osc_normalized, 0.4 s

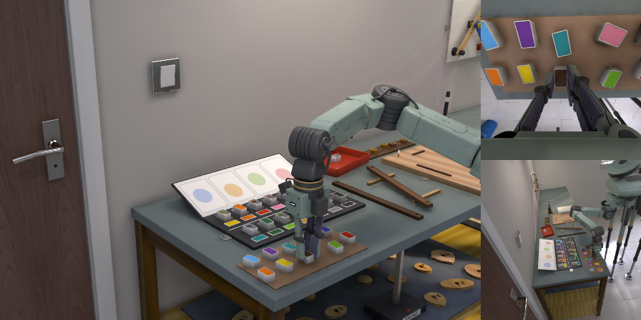R 441 450 27, 0 0 -100, 6 -100 0, 21. Base. Camera -502 1251 685, 78 -52 -34, -56 -83 -1

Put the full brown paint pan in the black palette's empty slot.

[0.129, -0.120, 0.207, 0.000, 0.000, 0.000, 0.82, 0.000, 0.000, 0.000]
